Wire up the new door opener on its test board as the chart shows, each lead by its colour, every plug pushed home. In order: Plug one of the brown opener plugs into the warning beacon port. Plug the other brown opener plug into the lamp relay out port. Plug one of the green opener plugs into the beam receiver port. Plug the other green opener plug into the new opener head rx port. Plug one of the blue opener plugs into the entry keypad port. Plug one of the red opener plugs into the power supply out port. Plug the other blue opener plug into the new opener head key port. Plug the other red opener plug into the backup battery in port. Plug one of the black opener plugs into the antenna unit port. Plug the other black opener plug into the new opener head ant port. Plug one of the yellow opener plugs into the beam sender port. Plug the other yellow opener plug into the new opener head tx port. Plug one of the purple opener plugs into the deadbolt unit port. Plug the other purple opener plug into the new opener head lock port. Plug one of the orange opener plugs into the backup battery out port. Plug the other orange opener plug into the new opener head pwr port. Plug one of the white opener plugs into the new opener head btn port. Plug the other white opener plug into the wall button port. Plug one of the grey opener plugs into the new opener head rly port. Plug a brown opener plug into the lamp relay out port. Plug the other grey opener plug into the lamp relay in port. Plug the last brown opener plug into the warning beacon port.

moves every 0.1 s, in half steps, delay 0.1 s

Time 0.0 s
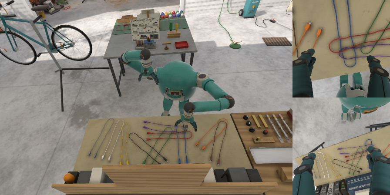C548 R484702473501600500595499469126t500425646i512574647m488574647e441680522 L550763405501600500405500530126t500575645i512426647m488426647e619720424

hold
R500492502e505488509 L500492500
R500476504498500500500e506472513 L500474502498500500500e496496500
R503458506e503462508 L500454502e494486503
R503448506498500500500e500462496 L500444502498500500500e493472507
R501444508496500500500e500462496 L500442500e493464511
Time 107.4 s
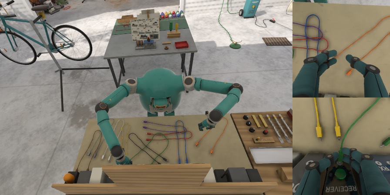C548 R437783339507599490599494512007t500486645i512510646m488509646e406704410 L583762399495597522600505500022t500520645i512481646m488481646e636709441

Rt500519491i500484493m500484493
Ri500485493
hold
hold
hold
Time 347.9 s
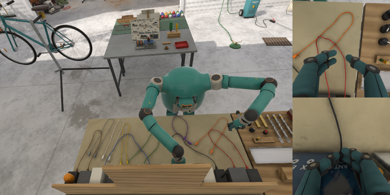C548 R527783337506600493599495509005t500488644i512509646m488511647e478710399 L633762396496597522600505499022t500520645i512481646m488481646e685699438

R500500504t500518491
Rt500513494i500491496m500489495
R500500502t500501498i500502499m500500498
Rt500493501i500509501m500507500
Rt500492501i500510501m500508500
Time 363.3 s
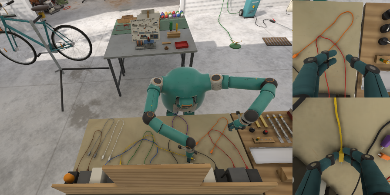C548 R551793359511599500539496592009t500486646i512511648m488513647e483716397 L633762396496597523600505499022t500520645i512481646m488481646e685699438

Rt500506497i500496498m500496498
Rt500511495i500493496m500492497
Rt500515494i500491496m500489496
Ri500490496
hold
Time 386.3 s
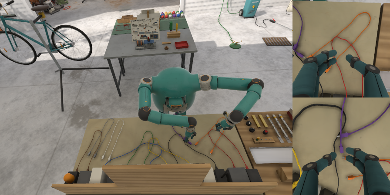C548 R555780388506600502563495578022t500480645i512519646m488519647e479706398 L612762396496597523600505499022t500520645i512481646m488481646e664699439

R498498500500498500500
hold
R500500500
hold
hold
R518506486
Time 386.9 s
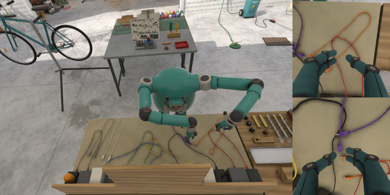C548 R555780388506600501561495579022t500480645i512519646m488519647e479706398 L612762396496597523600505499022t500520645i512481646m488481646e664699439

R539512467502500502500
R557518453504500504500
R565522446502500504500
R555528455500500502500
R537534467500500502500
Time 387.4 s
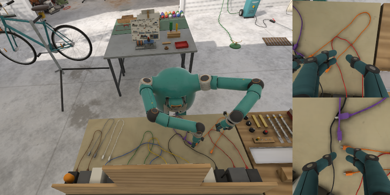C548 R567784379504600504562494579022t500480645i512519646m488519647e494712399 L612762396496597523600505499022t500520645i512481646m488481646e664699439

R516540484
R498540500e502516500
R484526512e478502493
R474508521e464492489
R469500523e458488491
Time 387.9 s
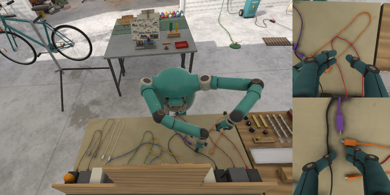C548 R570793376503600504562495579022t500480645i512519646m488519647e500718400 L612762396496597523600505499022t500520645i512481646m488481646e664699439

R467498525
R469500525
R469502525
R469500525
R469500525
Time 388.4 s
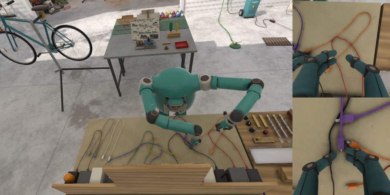C548 R560793383503600504562495579022t500480645i512519646m488519647e487715398 L612762396496597523600505499022t500520645i512481646m488481646e664699439

R469500525
R471500523
hold
R500500502
R504500498
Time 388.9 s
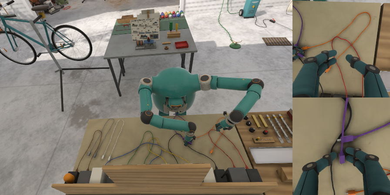C548 R554793388503600504562495579022t500480645i512519646m488519647e481714397 L612762396496597523600505499022t500520645i512481646m488481646e664699439

hold
hold
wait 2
R498498500
R498496500t500503500i500496500m500496500
Rt500504500m500495500
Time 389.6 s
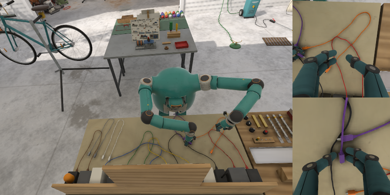C548 R554793388503600504562495579022t500480645i512519646m488519647e481714397 L612762396496597523600505499022t500520645i512481646m488481646e664699439

Ri500496500m500495500
Rt500504500i500496500m500495500
Rt500504500i500496500m500495500
Rt500504500i500496500m500495500
Rt500499500i500495500m500499499
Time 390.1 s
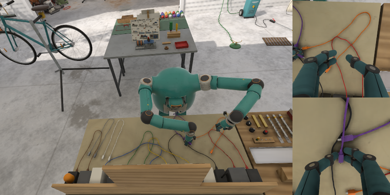C548 R554793388503600504562495579010t500485645i512513646m488512647e481714397 L612762396496597523600505499022t500520645i512481646m488481646e664699439

Ri500495500m500500499
Ri500495500
Rt500503499i500499499m500498499
Rt500508497i500496498m500494498
Rt500513495i500493496m500490497
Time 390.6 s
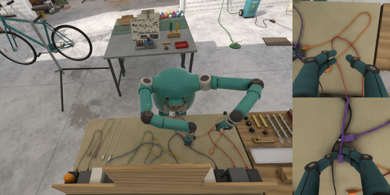C548 R554793388503600504562495579009t500484645i512509647m488512646e481714397 L612762396496597523600505499022t500520645i512481646m488481646e664699439

Rt500513495i500492496m500490496
hold
hold
R498476500t500517492i500488494m500486494e496478502
R492450498500504498500t500519491i500486494m500485494
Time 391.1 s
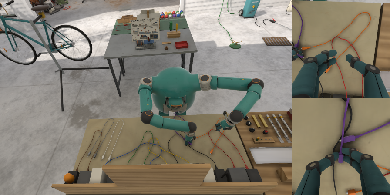C548 R554792388503600504562495579006t500486645i512509646m488511646e481712397 L612762396496597523600505499022t500520645i512481646m488481646e664699439

R472442493500518498500m500484493
R444452487500532500500t500519491
R415462478498548500500i500486493
R395474474498562498500e398468518
R385480473498568498500e397468528
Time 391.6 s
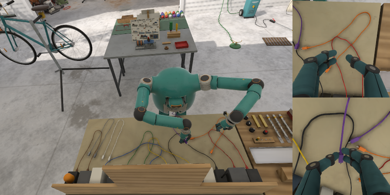C548 R539779384505600501582495557006t500487645i512508646m488511646e462703400 L612762396496597523600505499022t500520645i512481646m488481646e664699439

R385480471498568498500e401474534
R387478471498568500500e407478540
R385482473498568500500e415484544
R383478469496568500500e421480550
R381484471498566502500e429486550
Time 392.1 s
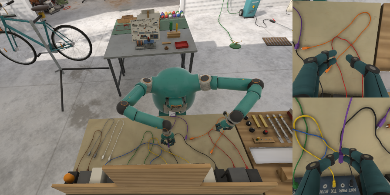C548 R507773376506600494600494495006t500487645i512508646m488511646e436696412 L612762396496597522600505499022t500520645i512481646m488481646e664698439

R381484471498562502500e433490552
R379484471498556502500e439490553
R381488473498548502500
R383490473496540504500
R387496477498530504500
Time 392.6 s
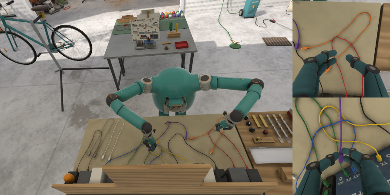C548 R474769368500600490583494444006t500487645i512508646m488511646e420695426 L612762396496597522600505499022t500520645i512481646m488481646e664698439

R391500479498522502500
R393502479498514502500e471502537
R394504481498508504500
R396506480496500504500
R394510481496494502500
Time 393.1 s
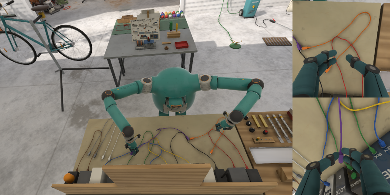C548 R443770363496599489573495432006t500487645i512508646m488511646e412697436 L612762396496597523600505499022t500520645i512481646m488481646e664699439

R392510481498492502500
R396512482498490502500
R406514480496482502500e494506506
R421518478496470504500e500510494
R461520473498452502500
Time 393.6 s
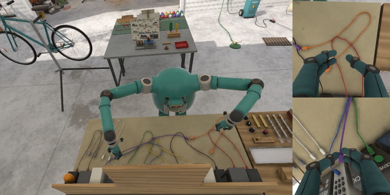C548 R415773357497599486581494442006t500487645i512508646m488511646e409701438 L612762396496597523600505499022t500520645i512481646m488481646e664699439

R497524472500438502500
R517524472498432502500
R523526471498434502500
R521528469498452500500
R517528466500472500500
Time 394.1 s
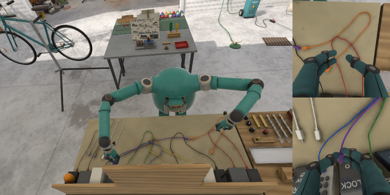C548 R416780349505599485600495496006t500487645i512508646m488511646e413708430 L612762396496597522600505499022t500520645i512481646m488481646e664699439

R509518478500488500500
hold
R500498500
hold
hold
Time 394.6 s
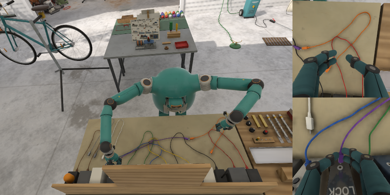C548 R418783346506599486600494504006t500487645i512508646m488511646e415710427 L612762396496597522600505499022t500520645i512481646m488481646e664699439

hold
hold
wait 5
R496498498496498500500
R494496494492496500500
R496496490
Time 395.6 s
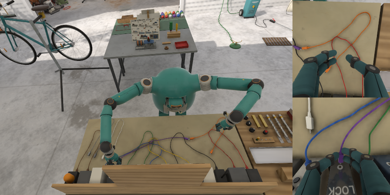C548 R418783345506599484600495505006t500487645i512508646m488511646e414710428 L612762396496597523600505499022t500520645i512481646m488481646e664699439

R500500488
R502502486498500500500
R500504488
R498502490e510498490
R500498488
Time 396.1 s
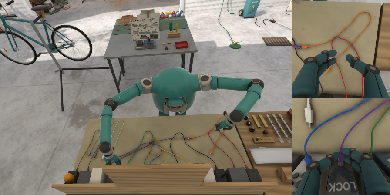C548 R417783342506598482600495506006t500487645i512508646m488511646e416710426 L612762396496597523600505499022t500520645i512481646m488481646e664699439

R500498480
R499502474
R501498476
hold
hold
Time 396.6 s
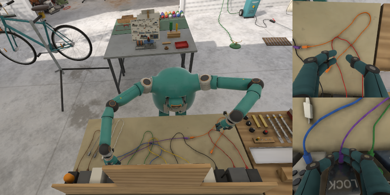C548 R417783340506598483600495506006t500487645i512508646m488511646e418711423 L612762397496597522600505499022t500520645i512481646m488481646e664698439

hold
R500500496
R500500502498500500500i500486494
R500500502t500513494i500492496m500489495
Rt500502498i500502499m500500498
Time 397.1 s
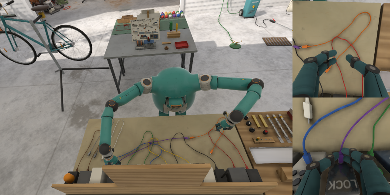C548 R417783340506598482600495506006t500487645i512509646m488511646e417711424 L612762396496597523600505499022t500520645i512481646m488481646e664698439

Rt500494501i500510501m500507500
Rt500493501i500510501m500508500
Rt500493501i500509501m500508501
Ri500504501m500504501
Rt500499500i500501500m500501500
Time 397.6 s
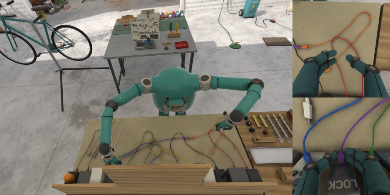C548 R417783340506598482600495506023t500479645i512519646m488519647e417711424 L612762396496597523600505499022t500520645i512481646m488481646e664698439

hold
Rm500499500
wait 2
R498480508
R500458518
R505454542
R516464566500496500500
R552474569502484500500e469466557
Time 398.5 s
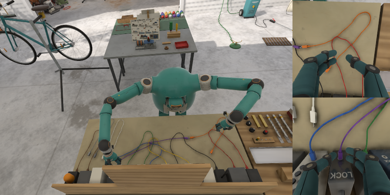C548 R418775347506598482600495506023t500479645i512519646m488519647e411705434 L612762396496597523600505499022t500520645i512481646m488481646e664698439

R589486562504474500500e485470536
R609496549504468500500
R615500541502466500500
R617502539502466500500
R615502539504466500500
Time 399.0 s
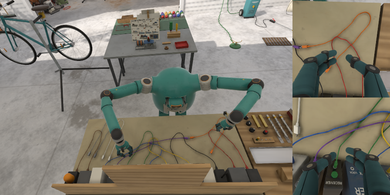C548 R444773362510598485595496532023t500479645i512519646m488519647e409700438 L612762396496597523600505499022t500520645i512481646m488481646e664699439

R617502539504466500500e523492467
R617500539504466500500
R615500539502466500500
R617500539502466500500
R615500537502466502500e547496447
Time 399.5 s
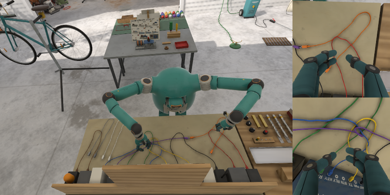C548 R477773373513599491579495561023t500479645i512519646m488519647e417699427 L612762396496597523600505499022t500520645i512481646m488481646e664699439

R615500537502466502500e555494445
R615502539502466500500e563496445
R615500539502466500500e571498444
R615502539502466502500e577500444
R615502539502466502500e587502446
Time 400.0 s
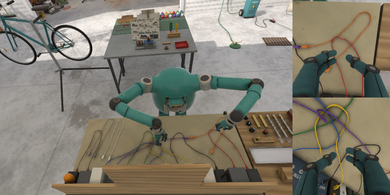C548 R509773384513599497555496583023t500479645i512519646m488519647e436698411 L612762396496597523600505499022t500520645i512481646m488481646e664698439

R617502539502466500500e595502452
R615502537502468500500e599504458
R609516539500470502500e601512464
R597528536500472502500e593520472
R573528528500478500500e572520482
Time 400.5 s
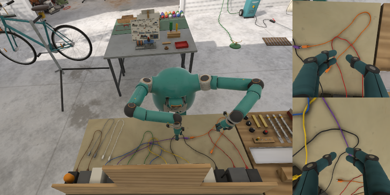C548 R540776395510599502527495596023t500479645i512519646m488519647e464701400 L612762396496597523600505499022t500520645i512481646m488481646e664698439

R547528521500486498500e546518489
R522518509500492498500
hold
R500500500
hold
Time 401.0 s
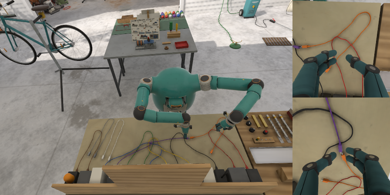C548 R549780398510599503518495598023t500479645i512519646m488519647e470703399 L612762396496597522600505499022t500520645i512481646m488481646e664699439

hold
hold
R510518498500500502500
R518538498500498504500
R514548500
R506546500
